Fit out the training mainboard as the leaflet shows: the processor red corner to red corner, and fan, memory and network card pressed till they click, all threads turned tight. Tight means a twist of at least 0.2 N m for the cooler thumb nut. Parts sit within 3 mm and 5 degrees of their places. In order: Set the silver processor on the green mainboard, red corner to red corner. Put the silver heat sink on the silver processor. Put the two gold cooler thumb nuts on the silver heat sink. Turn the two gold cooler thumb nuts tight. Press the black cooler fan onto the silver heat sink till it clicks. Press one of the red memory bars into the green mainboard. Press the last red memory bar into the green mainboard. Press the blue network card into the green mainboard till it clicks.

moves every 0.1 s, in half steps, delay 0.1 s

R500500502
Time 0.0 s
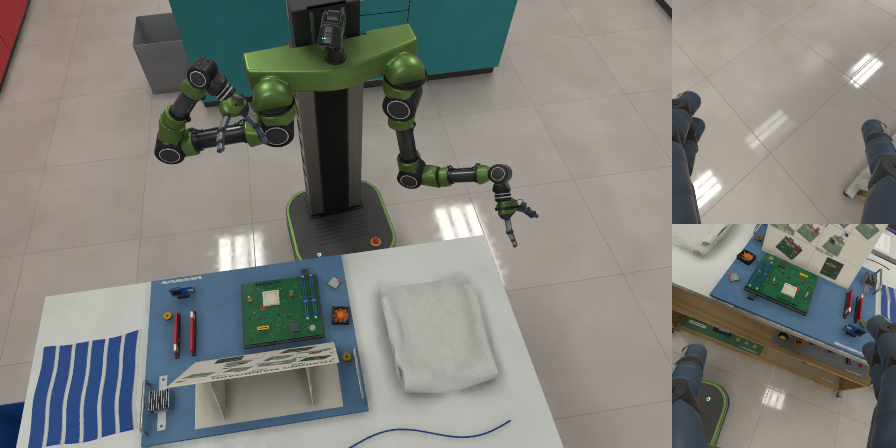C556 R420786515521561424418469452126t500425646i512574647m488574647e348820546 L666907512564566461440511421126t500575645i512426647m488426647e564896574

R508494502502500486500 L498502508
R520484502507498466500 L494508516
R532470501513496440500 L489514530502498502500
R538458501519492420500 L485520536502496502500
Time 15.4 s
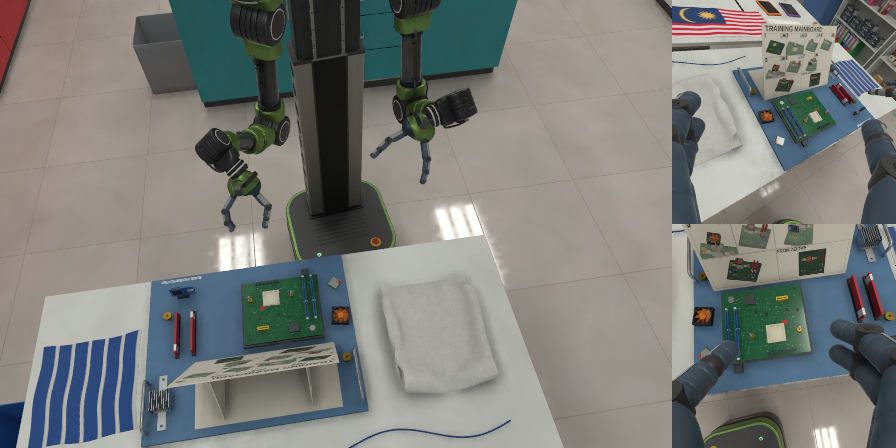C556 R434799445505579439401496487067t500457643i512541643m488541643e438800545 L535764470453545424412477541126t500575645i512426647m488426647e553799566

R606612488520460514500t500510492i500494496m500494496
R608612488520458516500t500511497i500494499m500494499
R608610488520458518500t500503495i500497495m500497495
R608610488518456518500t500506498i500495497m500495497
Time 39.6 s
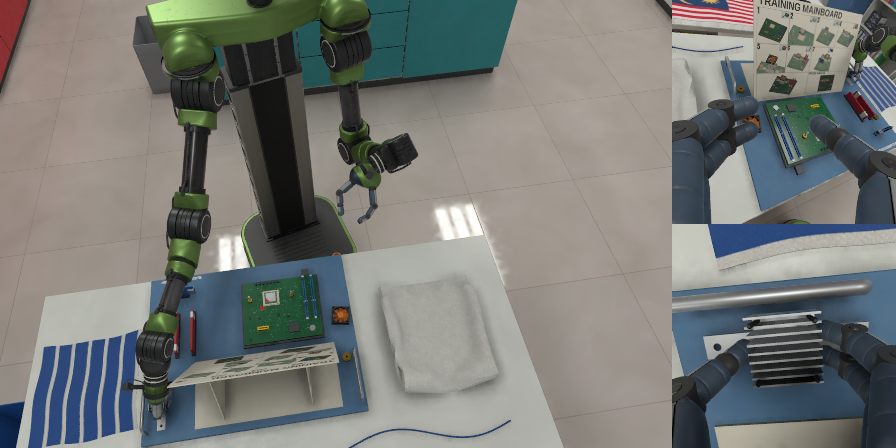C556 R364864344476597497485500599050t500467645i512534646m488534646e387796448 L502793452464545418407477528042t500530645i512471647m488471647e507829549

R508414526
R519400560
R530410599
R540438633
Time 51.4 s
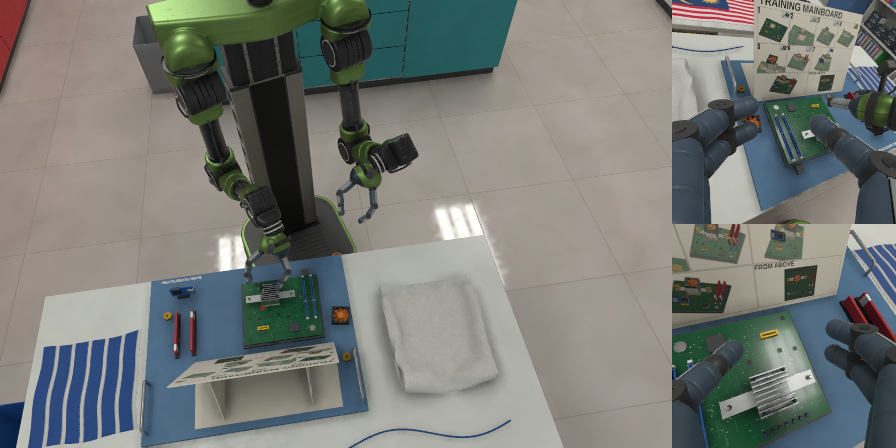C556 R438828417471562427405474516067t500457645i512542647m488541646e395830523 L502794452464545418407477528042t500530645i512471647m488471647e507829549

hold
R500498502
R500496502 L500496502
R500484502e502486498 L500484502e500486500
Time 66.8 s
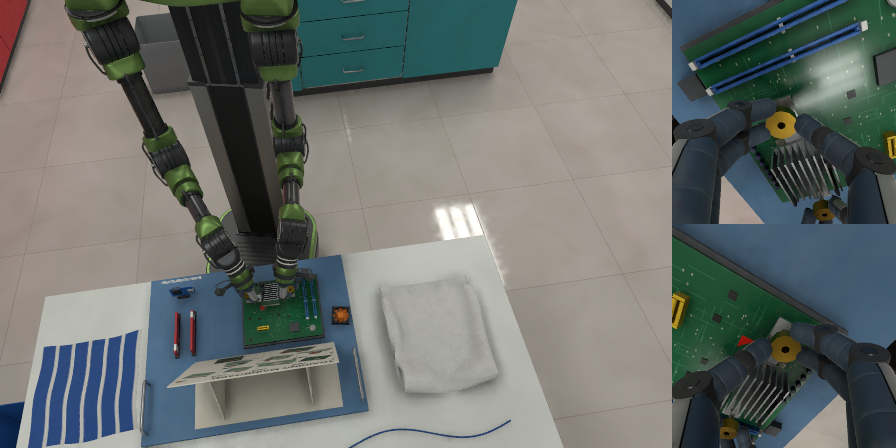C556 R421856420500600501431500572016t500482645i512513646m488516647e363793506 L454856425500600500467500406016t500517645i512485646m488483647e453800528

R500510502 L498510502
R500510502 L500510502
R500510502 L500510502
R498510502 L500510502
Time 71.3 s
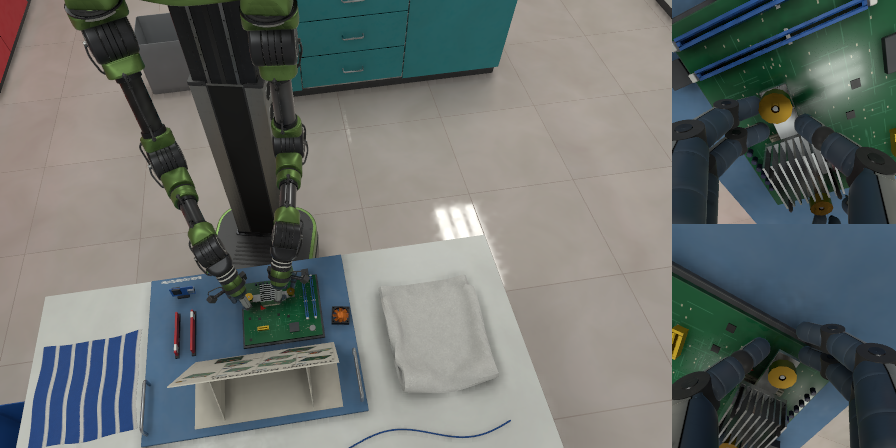C556 R416859415501600500430500572021t500481645i512519647m488519647e363791502 L452859423500600500468500405025t500518645i512472648m488480647e453800525

R561500539 L564496499i500510498
R549498557 L534498525i500503499m500511498
R525496556m500489498 L507498542t500501500i500499500m500508498
R495496548m500490498 L467498547m500502500
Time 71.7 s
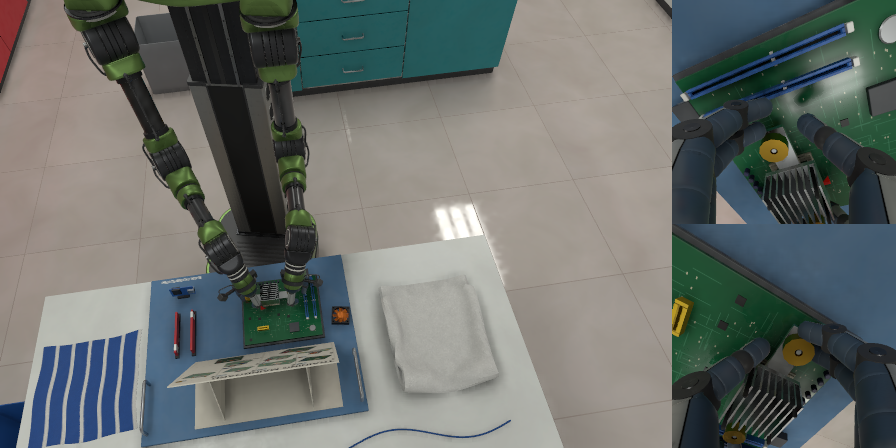C556 R423859420500600500430500572028t500480646i512525648m488523647e364792506 L460859423500600500467500405021t500520646i512482646m488480647e453800527

R471500529i500493498m500497499 L439498539
R450502497t500499500m500501500 L432500517
R439500463i500499500 L438502499t500494499
R445500447 L464502477t500490498
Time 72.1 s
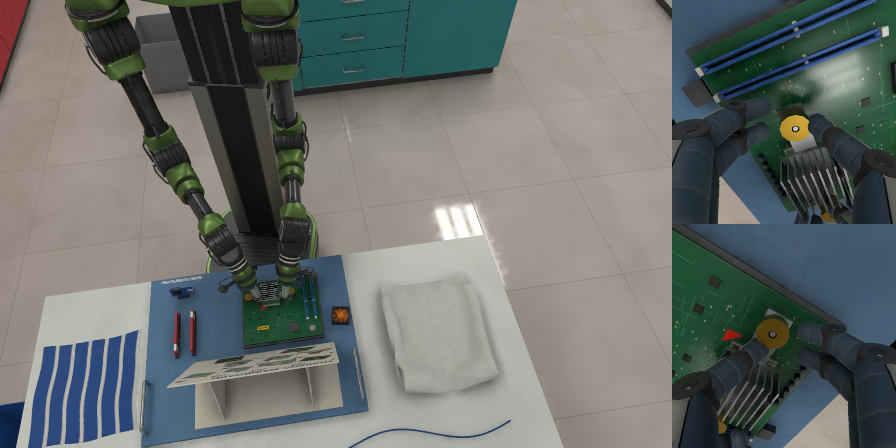C556 R420859423501600500430501572027t500474647i512519646m488518646e361794508 L453859428500600499468499405029t500527647i512481646m488481647e453800531

R469502447t500508498 L491498462t500492498
R507498462 L531498459t500498499
R536498479t500501500 L561498461i500505499
R556498511 L570498481t500502501i500511498
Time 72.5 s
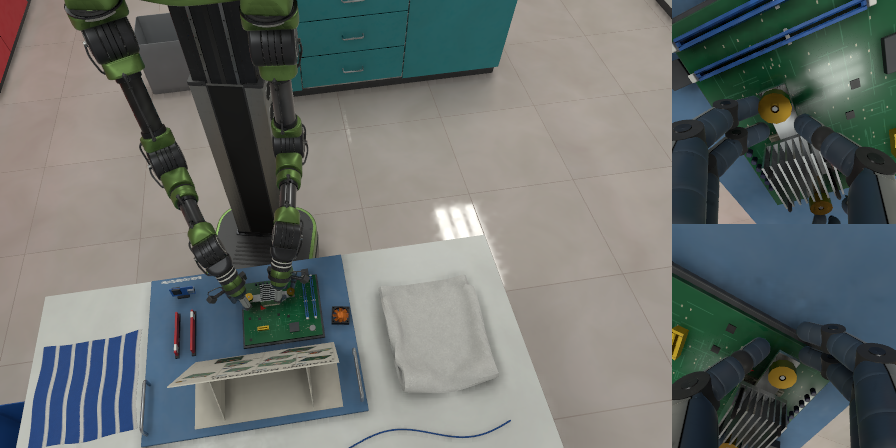C556 R416859415501600500430500572022t500480645i512519647m488519646e363791502 L452859423500600500468500405025t500518645i512472648m488480647e453800525

R561500539 L564496501t500502501i500510498
R549498557m500495499 L534498525i500503499m500512497
R525496556m500488498 L505498542i500499500
R495496548m500490498 L467498545m500502499
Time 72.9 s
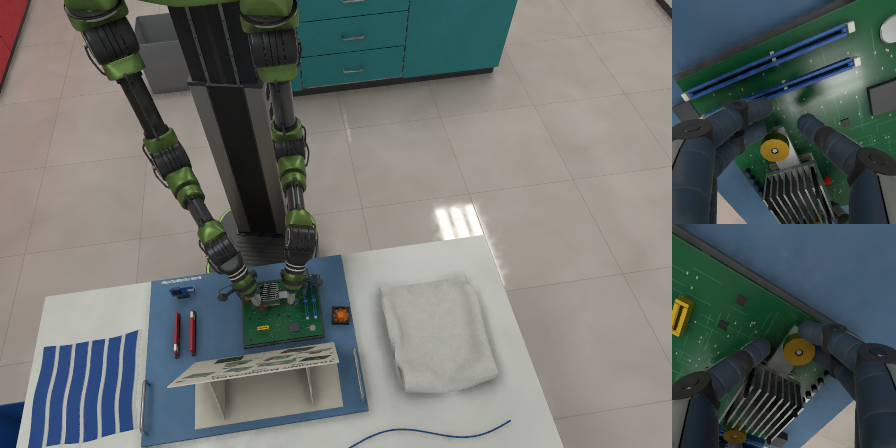C556 R423859419499600500430500572028t500480646i512524648m488526648e365791504 L460859423500600500467500405022t500520646i512483646m488480647e453800525

R471500531i500492498m500497499 L439498539m500499501
R450502497m500501500 L432500517
R439500463i500499500 L438502501
R445500445i500501500 L464502477t500491498
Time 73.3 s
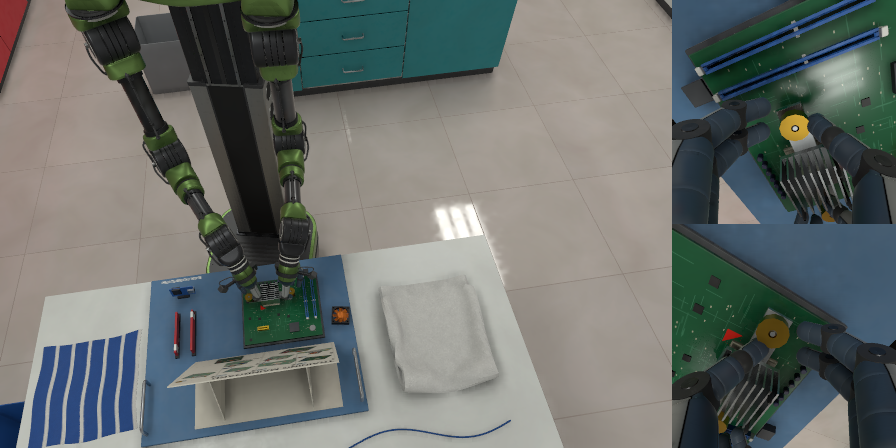C556 R420859423501600500430501572027t500474647i512518646m488518646e361794508 L453859428500600499468499405029t500527647i512481646m488481647e453800532

R469502447t500507498 L491498462t500493498
R507498462 L531498457t500498499
R534498479 L561498461i500505499
R554498511 L572498479i500511498
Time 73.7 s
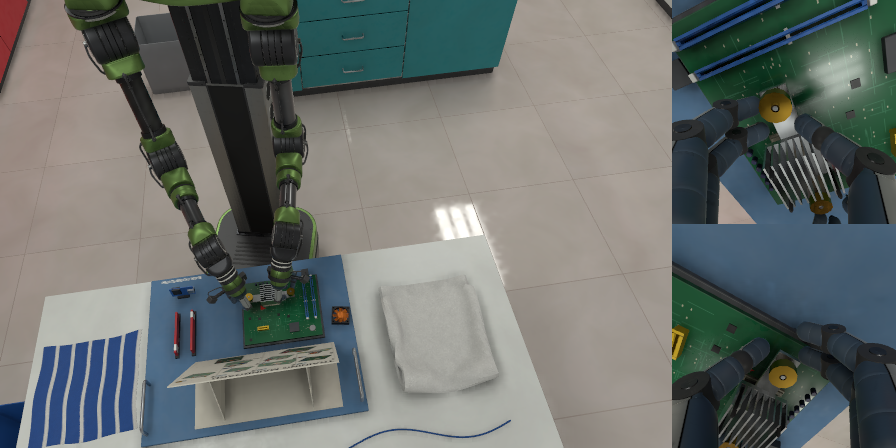C556 R416859415501600500430500572022t500480645i512519646m488519646e363791502 L452859423500600500468500405026t500518645i512472648m488480647e453800525

R561500539 L564498501t500502500i500510498m500506498
R551498557 L534500525t500501501i500503500m500512497
R525498558m500489498 L505498542i500500501
R495498548i500495499m500490498 L467498545i500498500m500502499
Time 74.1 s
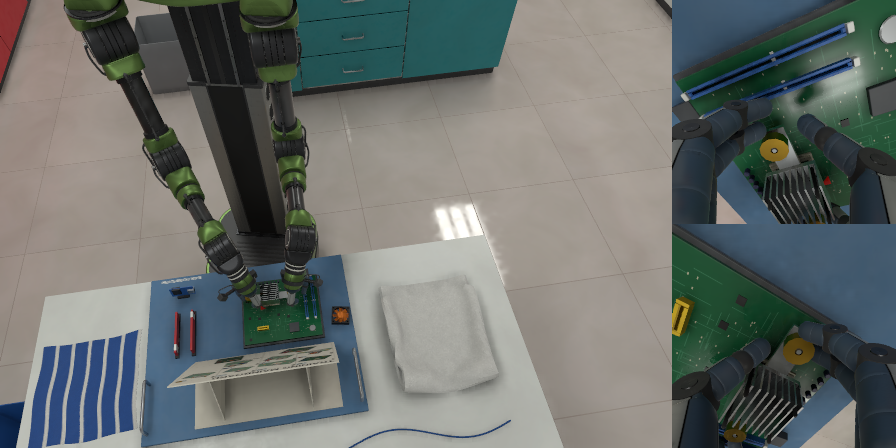C556 R423859420500600500430500572028t500480645i512526648m488523647e364792506 L460859423500600500467500405021t500520645i512482646m488481646e453800527

R471500531t500499501i500492499m500497500 L439498539i500499500m500499500
R450502497t500498501 L432500517
R437500463i500499500m500501501 L438502501t500495498
R445500445m500501500 L464502479t500491497
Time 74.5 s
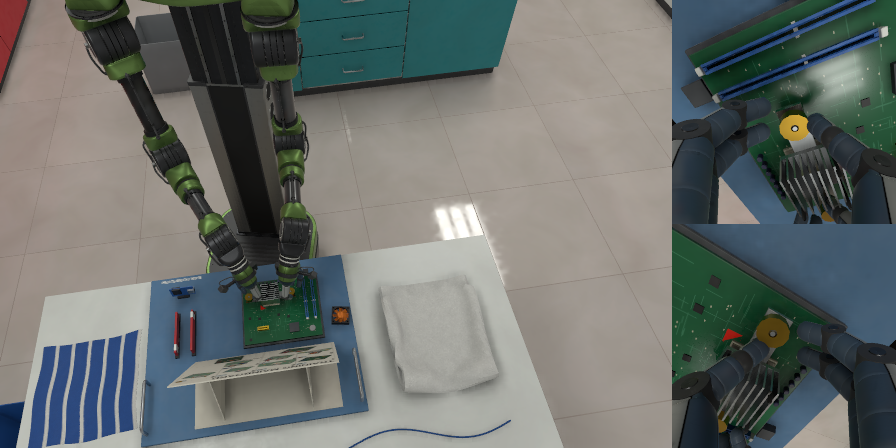C556 R420859423501600500430501572027t500474647i512518647m488518647e361794509 L453859428500600499468499405028t500526647i512481647m488481646e453800531

R469502447t500508498 L491498462t500493498
R507498462 L531498459t500498499
R534498479t500501500 L561498461t500501501
R556498511 L570498479t500502501i500510498
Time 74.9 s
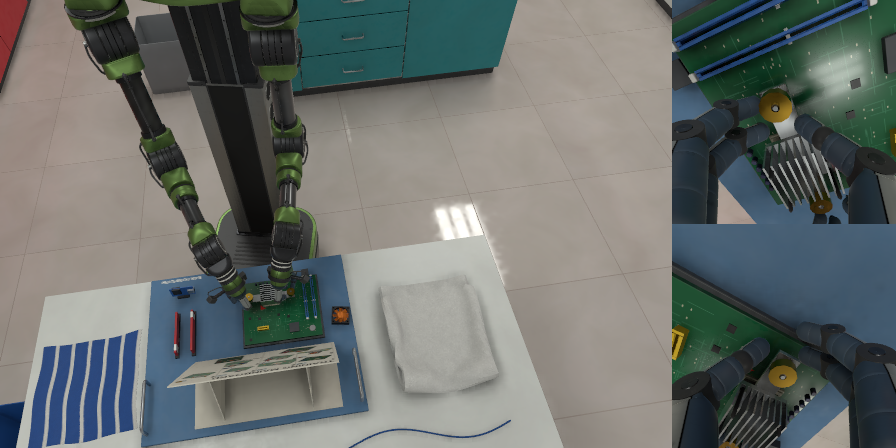C556 R416859415501600500430500572022t500480645i512519647m488519647e363791502 L452859423500600500468500405025t500518645i512472648m488480646e453800525

R561500541 L564496499t500502501i500510498
R551498559 L534498525i500503499m500511498
R525498558m500489498 L507498542m500509499
R495498546m500491498 L467498547i500498500m500503500
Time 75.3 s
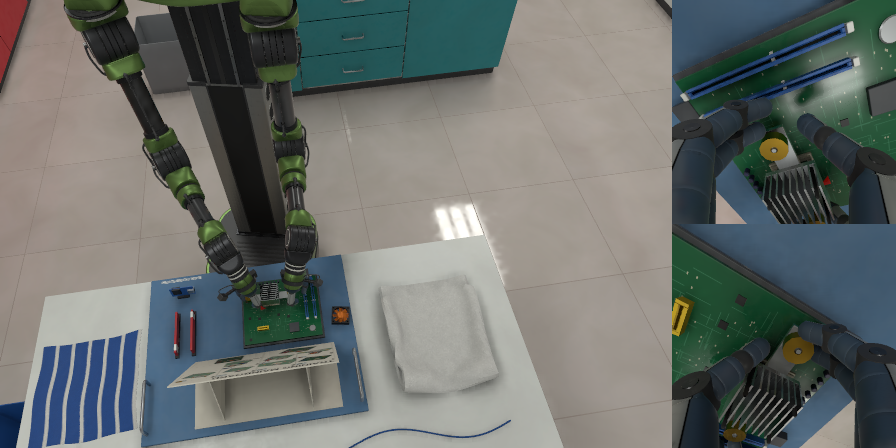C556 R423859420500600500430500572028t500480646i512526648m488523647e364792506 L460859423500600500467500405021t500520646i512482646m488480646e453800527

R471500529i500493498m500497499 L439498539m500499500
R450502497m500501500 L432500517m500498500
R439500463i500499500m500501501 L438502499
R445500447t500503499m500501500 L464502479t500491497
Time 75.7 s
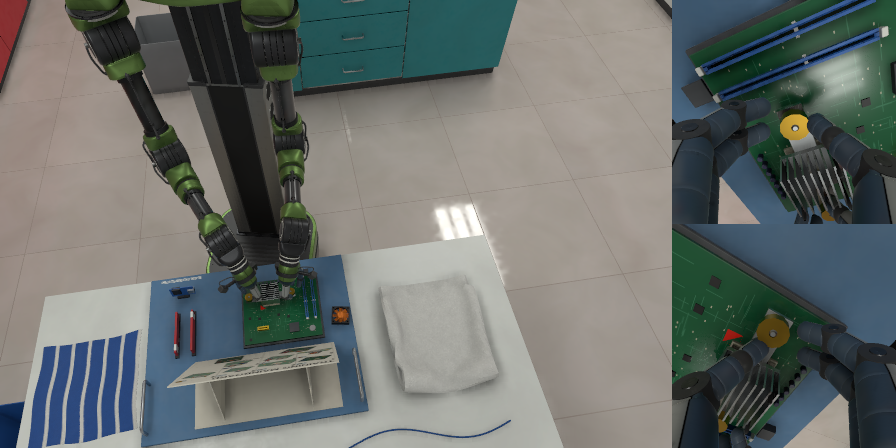C556 R420859423501600500430501572027t500474647i512519646m488519646e361794509 L453859428500600499468499405029t500527647i512481646m488481646e453800531

R471502451t500508498 L489498466t500493498
R512498486 L514498478t500498499
R544498521t500501500 L528498497t500501501i500505500
R541498535 L528500507t500502501i500509499
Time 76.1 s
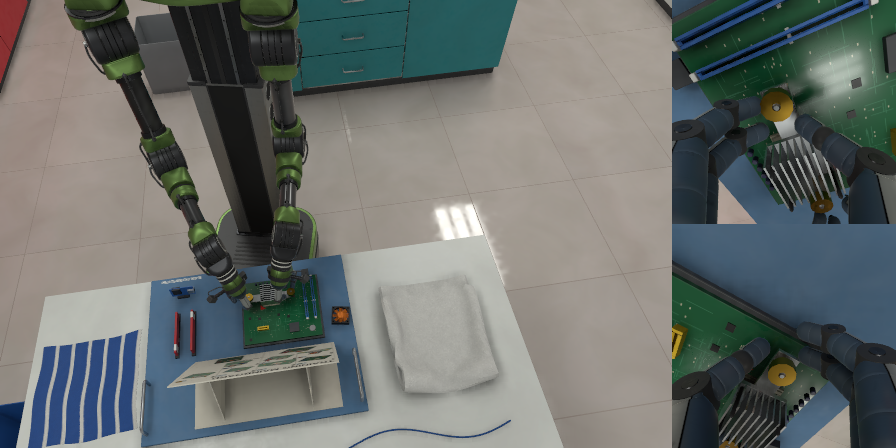C556 R416859417501600500430500572022t500480645i512519647m488519646e362792505 L451859424500600500468500405024t500518645i512473648m488481647e453800528

R526498524 L516498508i500509498
Lt500501500i500506498
Li500501499
Li500499500
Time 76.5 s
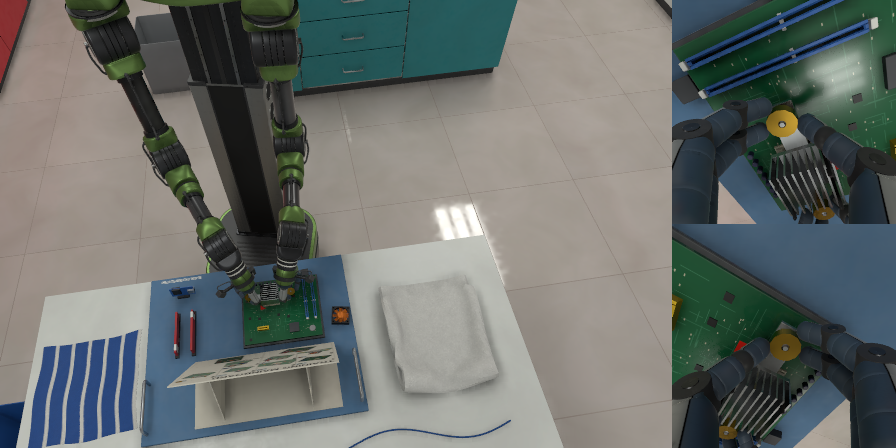C556 R421859421500600500431500572022t500480646i512519647m488520646e363793506 L454859425500600500467500405021t500520645i512482646m488481647e453800528

hold
hold
R498498500 Li500499501
R494500486500500502500 L508498490
R487500462 L523498470
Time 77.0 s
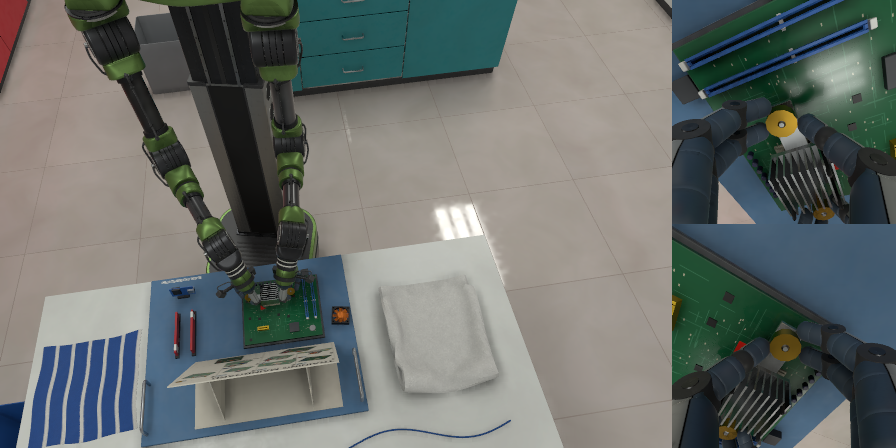C556 R421859420500600500430500572022t500480646i512519647m488520646e363792506 L454859425500600500467500405022t500520645i512481647m488481647e453800528

R497498466 L537498469
R524496496 L544498485
R539498533m500493499 L536500511m500508498
R533498551m500489498 L517498534m500509498
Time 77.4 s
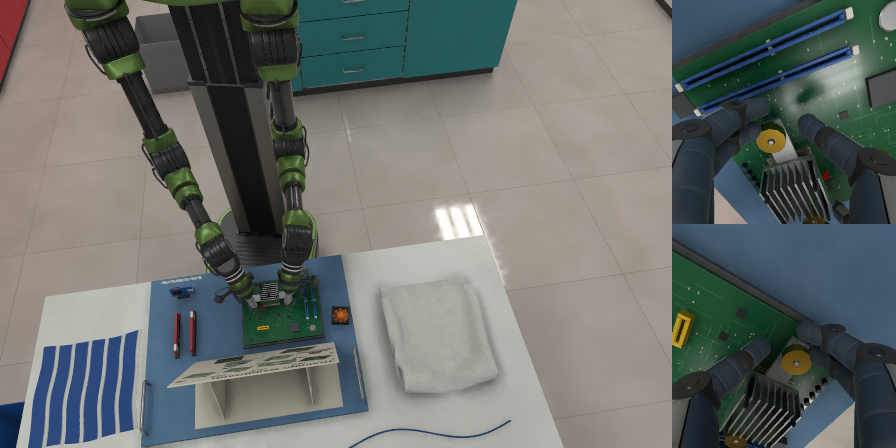C556 R421859417499600500430499572027t500480646i512519647m488529648e365791503 L459859422500600500467500405024t500520645i512480647m488477647e453800524

R507496550m500487498 L485498546m500503499
R483498540 L449498545m500500501
R462498513t500499500i500495498m500499500 L431498529
R442500477i500498499m500503500 L432500507t500499500
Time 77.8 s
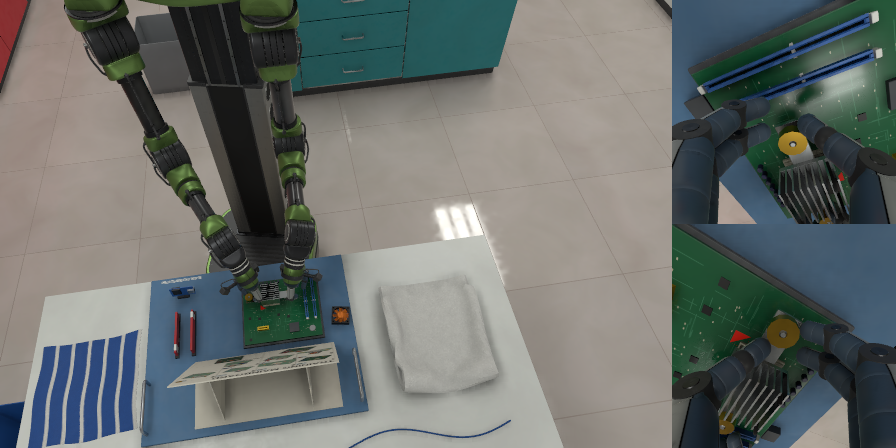C556 R422859424499600500430500572022t500479646i512520647m488516646e362794509 L457859427501600499468499405027t500525646i512480647m488481647e453800531

R441500453 L450502489t500492499
R455500445t500507498i500501500 L477500470t500492498
R489500456t500508498 L511498458
R523496466t500502499 L547498459t500501500i500503499
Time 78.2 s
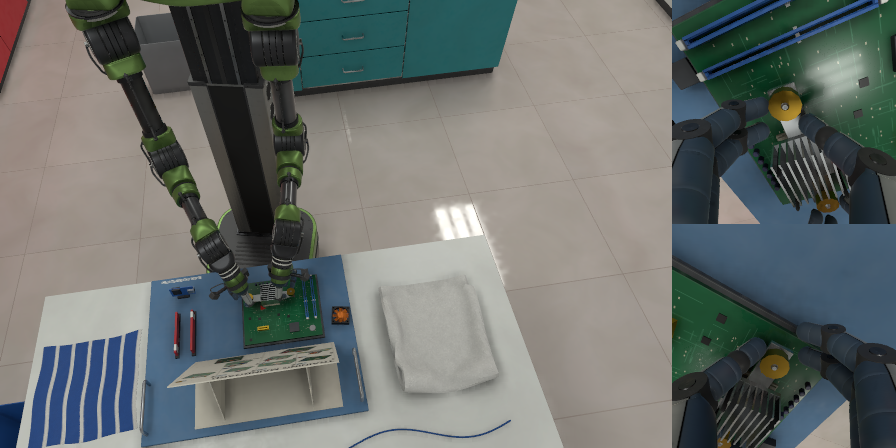C556 R414859417500600500430500572023t500479645i512519646m488519646e362792504 L450859425500600500468500405022t500517645i512476648m488481647e453800528

R546500495 L569498469i500508498
R562498527 L568496491i500512497m500501499
R555500551 L550498513i500506498m500510497
R541498561m500492499 L521498534i500501500m500511497
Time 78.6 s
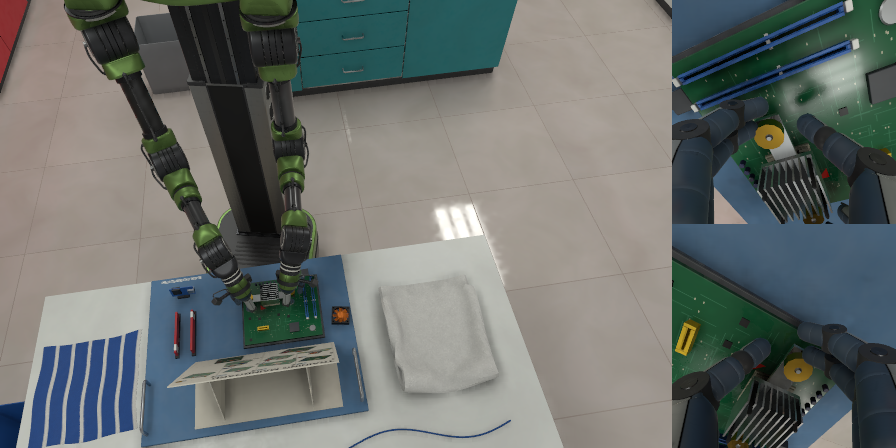C556 R421859417499600500430499572027t500480645i512519646m488529648e365791503 L459859422500600500467500405024t500520645i512482646m488476648e453800524

R507498550m500488498 L485498546m500504499
R481498540i500493499m500494499 L451498545m500501500
R462500515t500498501i500493499m500499500 L431498529i500499500m500499500
R442500479i500497500 L432500509t500499500
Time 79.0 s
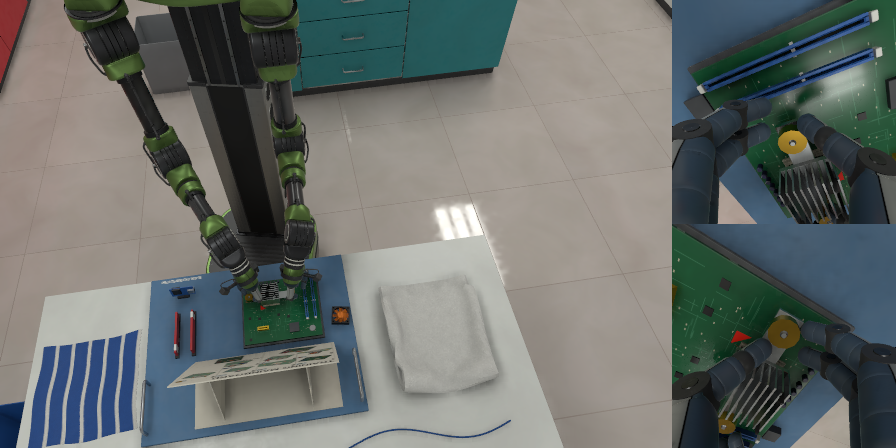C556 R422859424500600500431500572022t500480645i512520646m488518646e362794509 L457859427501600499468499405026t500525647i512482647m488482646e453800531

R441500453i500500501 L450502489t500492498
R455500445i500501500m500501500 L477500468t500492498
R489500454t500507499 L511498458t500496499
R521498466t500502500 L547498457t500501500
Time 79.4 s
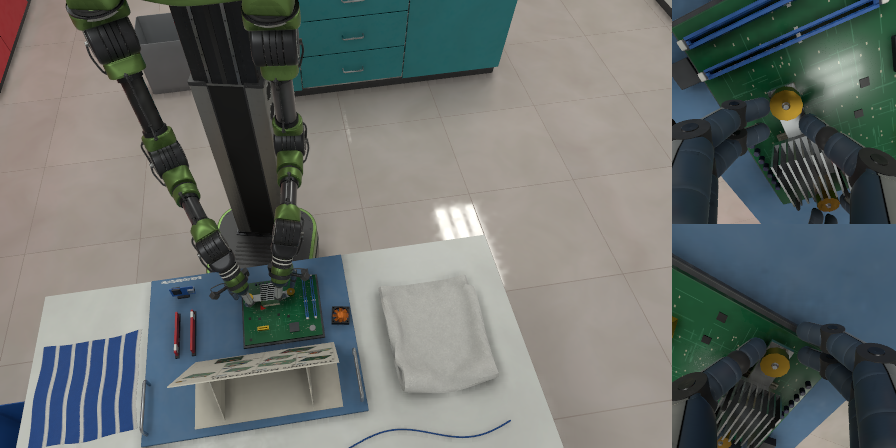C556 R415859418500600500430500572024t500478646i512519647m488518646e361793506 L450859426500600500468500405022t500519645i512479647m488481646e453800529

R546500495 L569498469t500503501i500508499
R562498527 L568498491i500511498
R555498551 L550498513m500511499
R541498565 L521498534i500501499m500511498
